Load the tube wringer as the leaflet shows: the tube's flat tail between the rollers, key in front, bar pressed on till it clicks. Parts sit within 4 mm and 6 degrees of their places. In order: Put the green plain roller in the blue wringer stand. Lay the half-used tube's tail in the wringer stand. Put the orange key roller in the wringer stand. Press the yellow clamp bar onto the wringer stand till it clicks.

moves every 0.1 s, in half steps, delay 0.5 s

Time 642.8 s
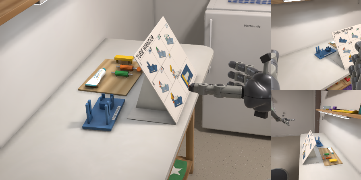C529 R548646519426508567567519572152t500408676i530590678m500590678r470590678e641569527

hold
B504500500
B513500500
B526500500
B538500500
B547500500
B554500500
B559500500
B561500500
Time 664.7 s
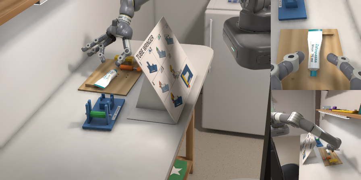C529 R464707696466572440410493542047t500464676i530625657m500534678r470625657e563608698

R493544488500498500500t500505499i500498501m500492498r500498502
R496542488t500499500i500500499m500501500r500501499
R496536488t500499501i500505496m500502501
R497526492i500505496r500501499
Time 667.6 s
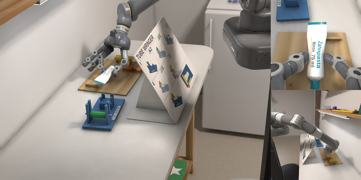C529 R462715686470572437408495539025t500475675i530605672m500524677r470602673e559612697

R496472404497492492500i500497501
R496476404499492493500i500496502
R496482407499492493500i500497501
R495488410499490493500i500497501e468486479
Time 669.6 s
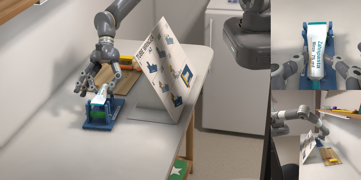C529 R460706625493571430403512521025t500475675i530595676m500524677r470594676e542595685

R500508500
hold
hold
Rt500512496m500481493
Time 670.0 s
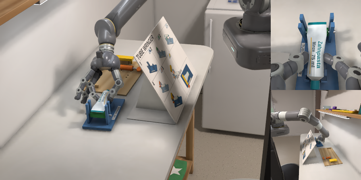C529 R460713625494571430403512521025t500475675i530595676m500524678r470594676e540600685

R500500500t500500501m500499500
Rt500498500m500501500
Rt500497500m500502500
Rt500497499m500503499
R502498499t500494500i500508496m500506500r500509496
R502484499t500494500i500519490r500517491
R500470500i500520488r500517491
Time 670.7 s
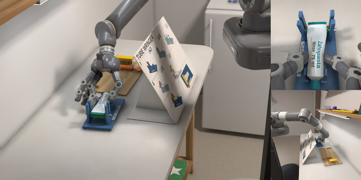C529 R460714625493571430403512521028t500474676i530595676m500525678r470594676e540602685

R501462504501504502500i500516489r500516489
R503460510503510500500t500499500i500511491r500514490
R508468524506520501500i500512490r500511491
R508478537508526501500r500508494
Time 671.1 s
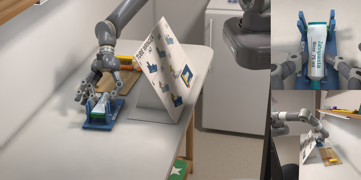C529 R461714625493572430403512521037t500469676i530599674m500529678r470599674e540602685

R513486549510530500500i500505496
R515490555513532500500i500502498
R514492557513532500500e542454505
R516494559512532499500r500502498e536458500
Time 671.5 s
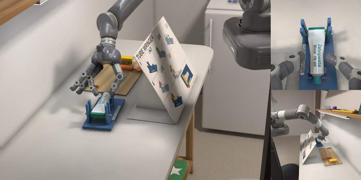C529 R461706626489573432404511527042t500466676i530617664m500532678r470619662e543594686

R517496560512532496500e526460495
R517498560512532496500e520456490
R518498562512532496500e517456486
R518500562512530496500e508460481
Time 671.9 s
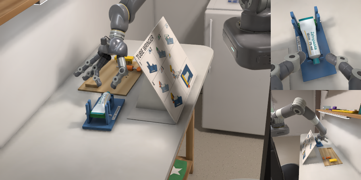C529 R463703638474578444414507550042t500466676i530624658m500532678r470623659e552583688

R518500562511532494500e503460478
R518500562511532494500
R518500562511532494500
R520502561509532493500
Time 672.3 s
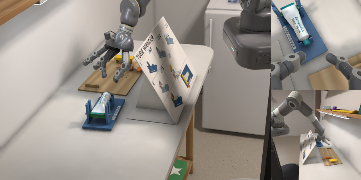C529 R467702652463583459429504570042t500466676i530625657m500532678r470623659e559574687

R521502562509532493500
R520502561509532493500
R520502561509532493500
R520502561508532491500
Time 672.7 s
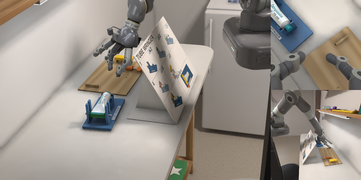C529 R471703667459588475449500586042t500466676i530625657m500532678r470623659e561565683

R521504560507534492500
R520504558507534492500
R520504558505532491500
R519502556507532489500
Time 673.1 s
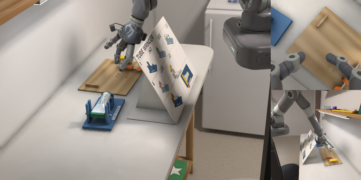C529 R475703681459591492472496596042t500466676i530625657m500532678r470623659e558559677

R519504554507532489500
R517504548505530491500
R514506540503526490500
R511506530504522492500
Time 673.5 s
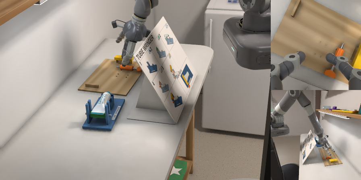C529 R480704695464593506497493600042t500466676i530625657m500532678r470623659e552556671

R506506518503516495500
R503506510502508496500
R503506508500504497500
hold
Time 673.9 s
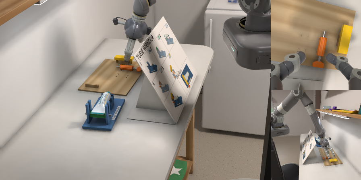C529 R484705707473595516521489597042t500466676i530625657m500532678r470623659e543555663

R500500500502502499500
R500500500
hold
hold
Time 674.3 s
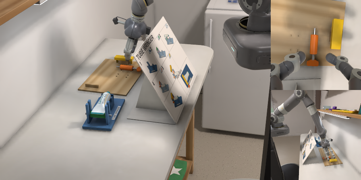C529 R485706711479596520530487595042t500466676i530625657m500532678r470623659e537557658

hold
hold
R499514498t500504500m500496500r500502498
R497530500t500503499i500499501m500495499
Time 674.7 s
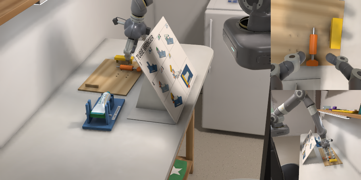C529 R485707711480596520531487594042t500466676i530625657m500532678r470623659e536558657

R496542501t500510498i500495504m500484496r500499501
R496544501t500502500i500499500m500497500r500502498
R497542500t500510498i500496503m500487497r500500499
R497536502500502500500t500498501i500503497m500506502r500503497
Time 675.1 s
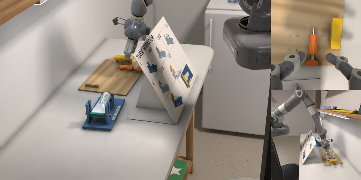C529 R485707712479596520531487594042t500466676i530625657m500532678r470623659e536558657

R497528502i500503498r500505496
R500520500r500505496
R500510500r500505496
hold
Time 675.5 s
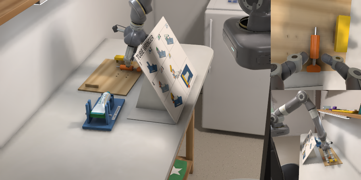C529 R484716711480596520531487594027t500472675i530622659m500522676r470622660e533564660

hold
R500504500t500507500m500492500
Rt500511500m500489500
R501506502t500505500m500496500
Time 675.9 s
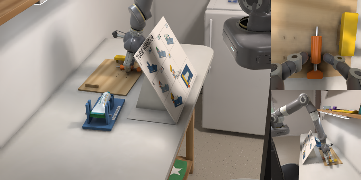C529 R484722712480596520532487594032t500471675i530625657m500526678r470624658e531569662

Rt500505498i500498502m500493497r500497503
Rt500510496i500495505m500481492r500493506
R500504500t500518492i500493506m500469485r500493506
Rt500519492i500492507m500469485r500493506
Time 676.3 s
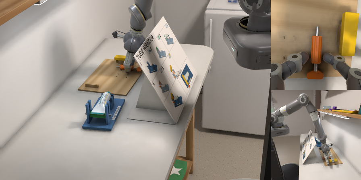C529 R484722712480596520532487594027t500473675i530625657m500524678r470625657e531569663

Rt500521492i500492506m500469485r500492506
Ri500507493r500508493
Ri500507494r500507494
Ri500510491r500508493
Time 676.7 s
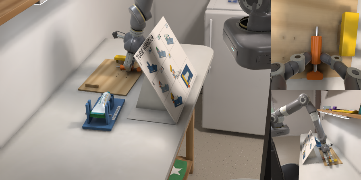C529 R484722712480596520532487594017t500479674i530622660m500519677r470621660e531570663

Ri500505495m500468485r500505496
hold
hold
Ri500500501r500501499
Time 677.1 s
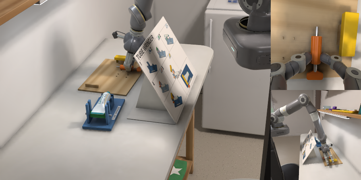C529 R484723712480596520532487594015t500480674i530618662m500518677r470619662e530570663

hold
hold
hold
R500490500
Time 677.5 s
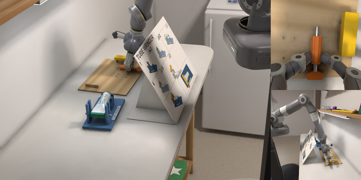C529 R484722712480596520532487594015t500480674i530625656m500518677r470626656e530570663

R499476496
R496470478500498500500
R490468455
R484472434500498500500
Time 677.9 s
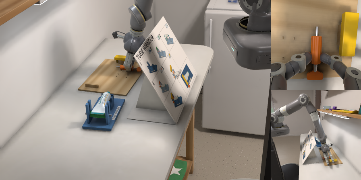C529 R484722712480596520532487594015t500480674i530626656m500518677r470626656e530570663

R478472423
R476474414500498500500
R475474410499496498500
R474476408499496498500
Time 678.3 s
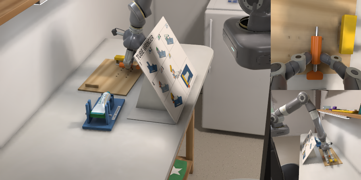C529 R483718709480596520531487594015t500480675i530625657m500518677r470626656e531566660

R473476407
R473476407502498499500
R474476408502496499500
R475478406
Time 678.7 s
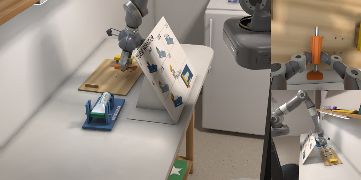C529 R479711691479596520530487595015t500480675i530625657m500518677r470626656e528559648

R474478409499498498500
R476480407499496498500
R477482406
R477482406500498500500
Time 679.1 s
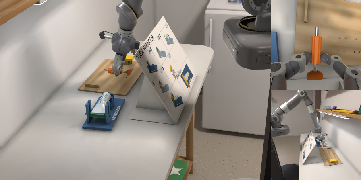C529 R473706670479596520527487595015t500480675i530625657m500518677r470626656e525553629

R479484405500496500500
R480486404e514498423
R482488405500498500500
R486492407500496500500
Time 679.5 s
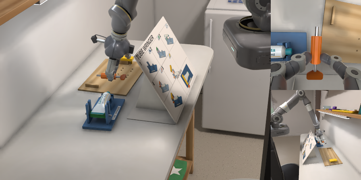C529 R468701649479596519525487596015t500480675i530625657m500518677r470626656e524550610

R488496410
R491500421500498500500
R494502434501498502500
R497506454
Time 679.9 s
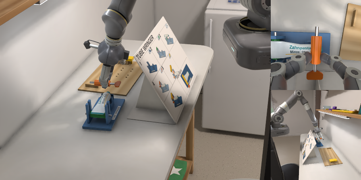C529 R463698627478596518524487596015t500480675i530625657m500518677r470626656e526549592

R501508472500498500500
R500506484
R499504493
R499502496
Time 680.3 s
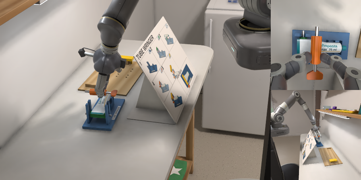C529 R461697608478596518522487597015t500480675i530625657m500518677r470626656e530551577

hold
hold
hold
R501508502
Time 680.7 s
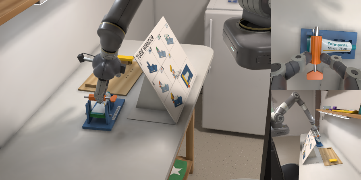C529 R461698603478596518521487597015t500480675i530625657m500518677r470626656e531552571

R500518503498502501500
R498524504
R500526503497500500500
R502528499
R500530500496500501500
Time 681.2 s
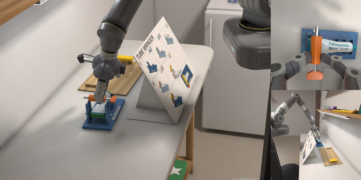C529 R461699602478596518521487597015t500480675i530625657m500518677r470626656e531553571

R500526500
R500518500
R500510497
hold
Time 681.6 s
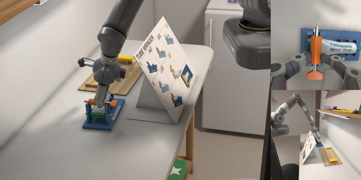C529 R461704603478596517521488597015t500480675i530625657m500518677r470626656e528555573

R502502499
hold
Rt500515494i500501499m500475489
Rt500505498m500491497
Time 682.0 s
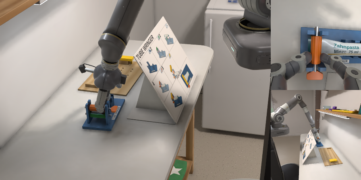C529 R461709603477596515522490597015t500480675i530625657m500518677r470626656e524558575

R500502500501500502500t500499500i500499500m500501500r500501500
Rt500498500m500502500r500501500
R502502499500500500500t500497500i500501499m500503500
Rt500496500m500503500
R500498500499500498500t500486500m500512500r500500501
R500484500t500488501i500503497r500502498
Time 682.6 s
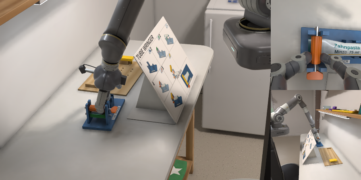C529 R461710602477596515522490597016t500479675i530625657m500519677r470626656e524558575

R500466503
R499452511m500504501
R497446525500502503500i500504496
R495458555
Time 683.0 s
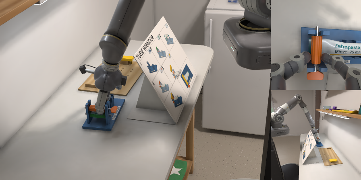C529 R461710602477596515522490597022t500476675i530622660m500522677r470623658e524558575

R495472588498502504500
R499486602498502504500
R503494604498502504500i500503497
R509498602498502504500
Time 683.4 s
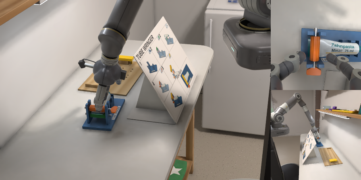C529 R460703603477596515522490597044t500465676i530621660m500533678r470625657e528554576

R512500603498502504500
R513504604498502504500
R517504603499502506500i500503497
R519504602499504506500
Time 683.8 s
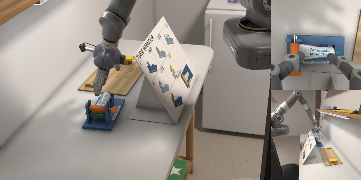C529 R459696620474596515523492597046t500465676i530621660m500534678r470625657e528548589

R520506601498504504500
R522508602498502504500i500503497
R523508601498502504500
R525506600499502506500i500503497
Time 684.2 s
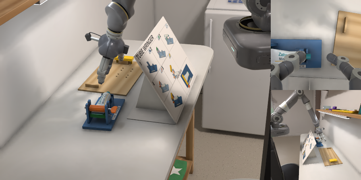C529 R461697643472595514525493597046t500465676i530620661m500534678r470625657e527547612

R525506600499502506500i500503497
R526506601499502506500i500503497
R526508601498502504500
R525508600498502504500
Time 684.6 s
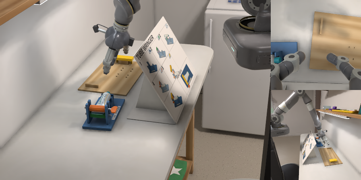C529 R466698666469594514527495596046t500465676i530619662m500534678r470625657e531548634

R526508599499502506500
R525506600499502506500i500506495
R524506596499502506500e550532567
R520506584499502506500
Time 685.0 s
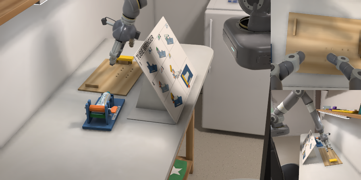C529 R471700689466593514529496596046t500465676i530617664m500534678r470625657e539551654

R515506572499502506500i500505496
R509508554i500505496
R506510536500502503500i500505496
R501506517i500504496
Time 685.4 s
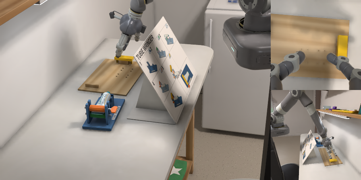C529 R476701712463592513530498595046t500465676i530616664m500534678r470625657e549557669

hold
R500498500
hold
R500502500m500499500
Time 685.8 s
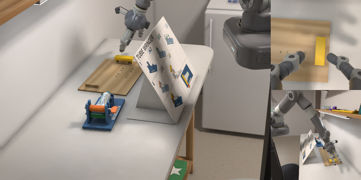C529 R480703728461591513531500595046t500465676i530621661m500534678r470625657e556564680

R497514500t500504499i500499501m500492498r500498502
R494528499t500502500i500501500m500497500r500500501
R494540499t500506499i500498502m500491498r500497502
R494546502t500499500i500500499m500501500r500500499
